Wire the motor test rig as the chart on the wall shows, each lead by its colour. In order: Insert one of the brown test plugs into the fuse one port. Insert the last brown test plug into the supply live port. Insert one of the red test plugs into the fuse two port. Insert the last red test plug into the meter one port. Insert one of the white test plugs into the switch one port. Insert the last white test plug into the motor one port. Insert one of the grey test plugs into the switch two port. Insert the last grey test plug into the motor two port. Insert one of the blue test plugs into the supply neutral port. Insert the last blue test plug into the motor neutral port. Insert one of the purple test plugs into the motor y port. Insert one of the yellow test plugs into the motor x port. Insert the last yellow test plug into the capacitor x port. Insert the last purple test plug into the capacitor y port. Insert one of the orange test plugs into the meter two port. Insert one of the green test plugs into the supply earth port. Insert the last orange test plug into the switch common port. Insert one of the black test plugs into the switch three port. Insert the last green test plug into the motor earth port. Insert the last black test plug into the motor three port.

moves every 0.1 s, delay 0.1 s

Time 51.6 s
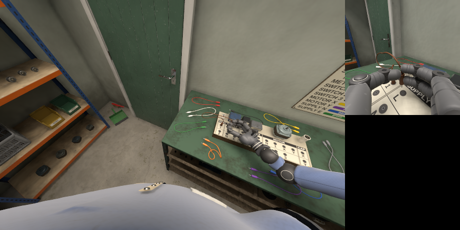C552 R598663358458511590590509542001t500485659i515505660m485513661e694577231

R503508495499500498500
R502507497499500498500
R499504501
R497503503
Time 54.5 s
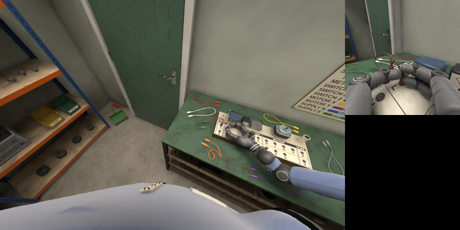C552 R599671358458514590591507542000t500486659i515504659m485513661e693582232

Rt500492501i500516501m500507499
R500498497t500491501i500516501m500508499
R500497497i500509501m500505500
Rt500498499i500503500m500502500
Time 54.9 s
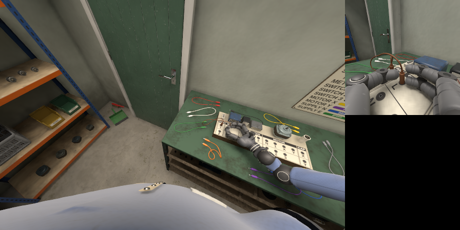C552 R599671357458514590591507542019t500478659i515520660m485520660e693581230

R499498499
R499498500t500501500
hold
hold
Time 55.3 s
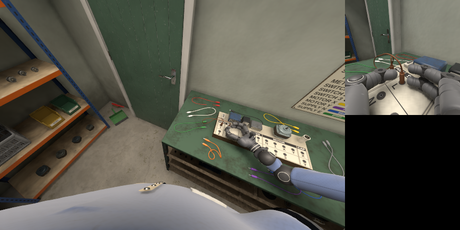C552 R599671357458514590591507542021t500478659i515521660m485521660e693581230

R500498496
R502497492
R506493484
R509487477
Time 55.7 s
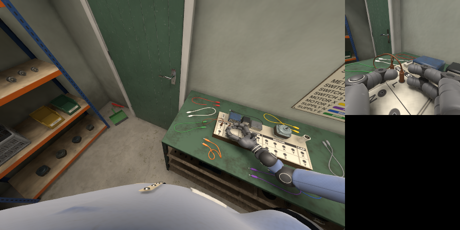C552 R601670354458514590591507541020t500478659i515521660m485521660e693579226

R512476471500498500500
R513466471500497500500
R509454481501494500500
R504444493501490500500
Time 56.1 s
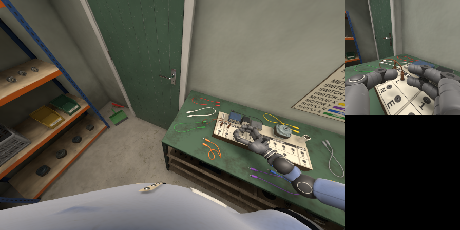C552 R606656343454513588589507545020t500478659i515521660m485521660e694566208

R501441505500487500500
R500439515499484500500
R499443526499480500500
R498450536499477499500
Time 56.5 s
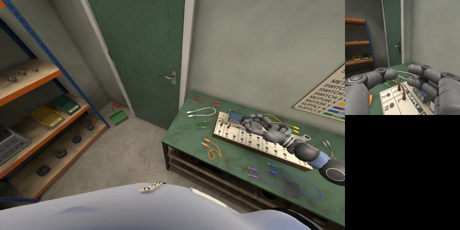C552 R606630349435514575576507565020t500478659i515521660m485521660e694557198

R498463545497475495500
R497474551495475492500
R496483552493479489500e504502570
R495490548493484485500e501494573
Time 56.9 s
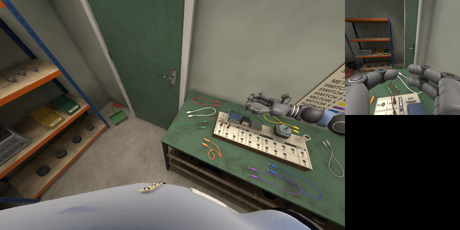C552 R604619368416525548551507586020t500478659i515521660m485521660e695560219

R494491549492485480500e497486582
R493492552491487477500
R493495549492492476500
R492496544493495476500
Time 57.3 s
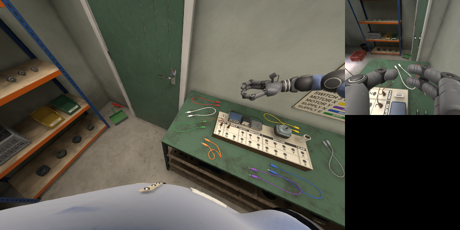C552 R603618388420553528536505593020t500478659i515521660m485521660e692552252

R493498538493496476500
R493500535493498476500
R493502535493499475500
R493506534494499475500
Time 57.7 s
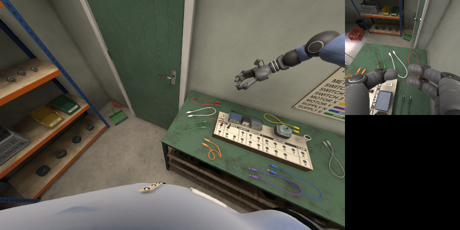C552 R601618404442579518533503594020t500478659i515521660m485521660e681539282

R493514531494499476500
R493521528494500477500
R494527526494499477500e451479561
R494540522493499476500e446487562
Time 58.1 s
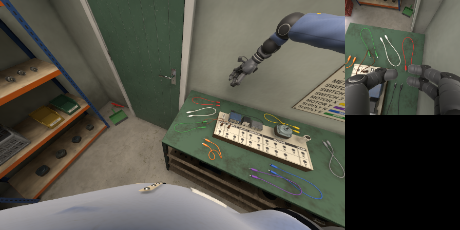C552 R600627417470595509533502594020t500478659i515521660m485521660e664528307

R494554517493499475500e445500559
R495563510495499478500e451515551
R497565504496499483500e459523541
R498563500497499487500
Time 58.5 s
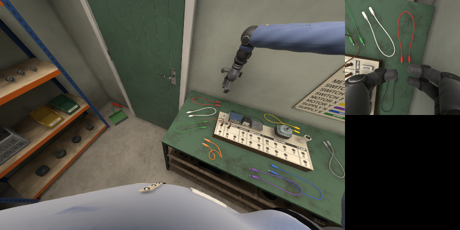C552 R600652422500600499532501595020t500478659i515521660m485521660e644531328

R498556498498499490500
R498541498499500493500
R498527499500500495500
R499511499
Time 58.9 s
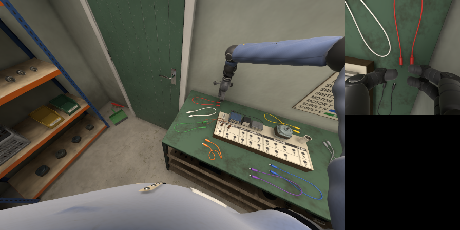C552 R600671422511599496532501595020t500478659i515521660m485521660e635541336

R498503498
hold
hold
R492507500500498500500e492506506
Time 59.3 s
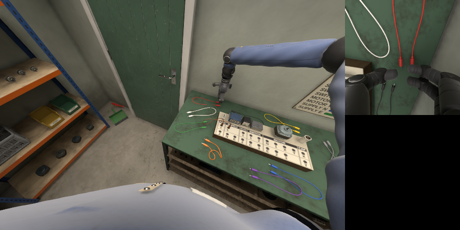C552 R600672422512599496531500595020t500478659i515521660m485521660e635542337

R484516500500496500500e486509510
R477524500500494499500
R474528501500494500500
R481527500500496500500
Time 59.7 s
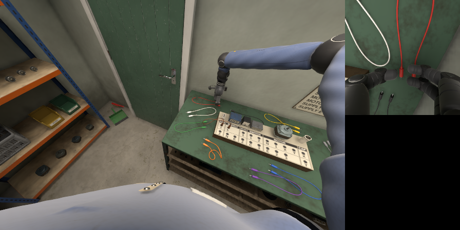C552 R591682423512599496524501597020t500478659i515521660m485521660e629547341

R492522499501498500500
R500512498
R504505497
R509500497
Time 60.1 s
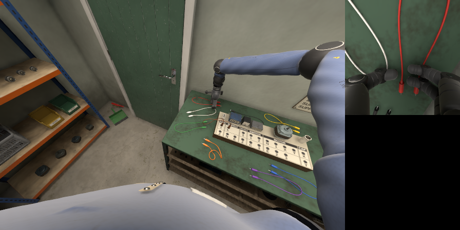C552 R590689422512599497522500598020t500478659i515520659m485521660e628551341

R512500496i500500501
R512501496e505501498
R509501497i500501502
R506502498
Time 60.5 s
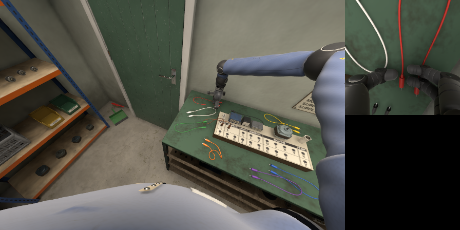C552 R595690422512599498522500598019t500478659i515519658m485521660e631551340

hold
R500502498i500503503m500500501
Ri500504504
hold
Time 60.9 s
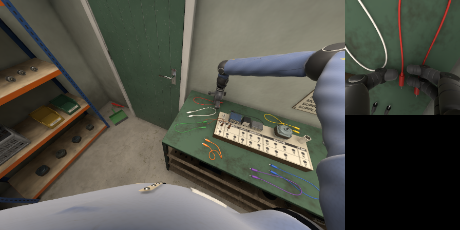C552 R596690422512599498522499598019t500479658i515519658m485521660e632551340

hold
Rt500499500i500505504
Rt500505500i500498502m500494499
Ri500497502
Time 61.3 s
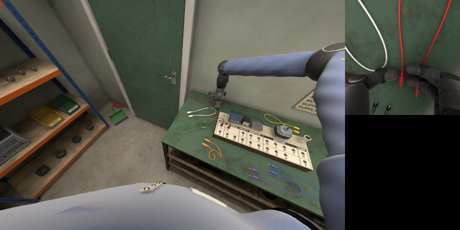C552 R596690422512599498522499598018t500479658i515519658m485520660e632551340

Rm500495500
R500502498t500503500i500497501m500495500
Rt500503501i500497502m500496501
R499502498t500503500i500497502m500495500
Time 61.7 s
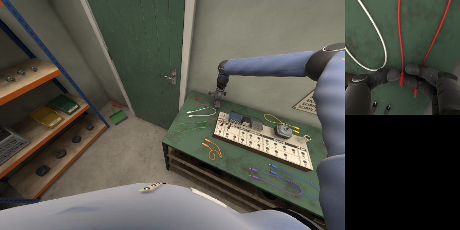C552 R596690422512599498522499597008t500484658i515515658m485514660e632551340

Rt500498500i500497502m500501500
Rt500497500i500497501
Ri500497501
Ri500497502
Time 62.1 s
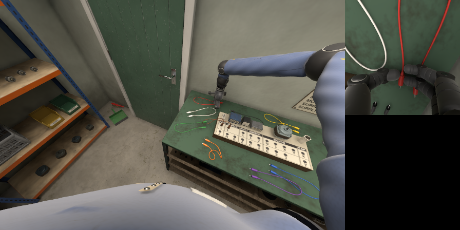C552 R596690422512599498522499597008t500483658i515511658m485514660e632551340

Ri500497502
Ri500497502
Ri500497502
Ri500497502
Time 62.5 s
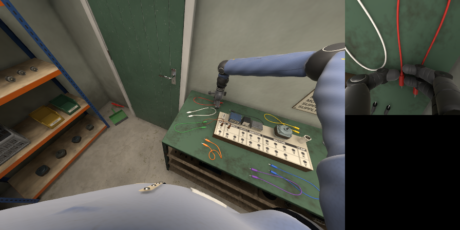C552 R596690422512599498522499597007t500482658i515508659m485514660e632551340

Ri500497502
Ri500497501
Ri500497501
Rt500501500i500501501
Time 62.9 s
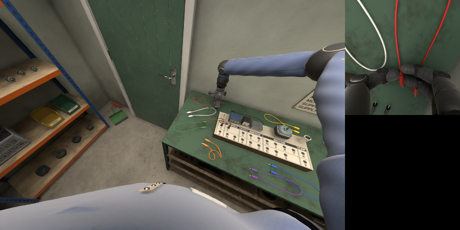C552 R596690422512599498523499597005t500482658i515505659m485515660e632551340

Rt500503499i500500501m500498499
Rt500506498i500499500m500496498
Rt500507497i500497499m500495497
Rm500495498
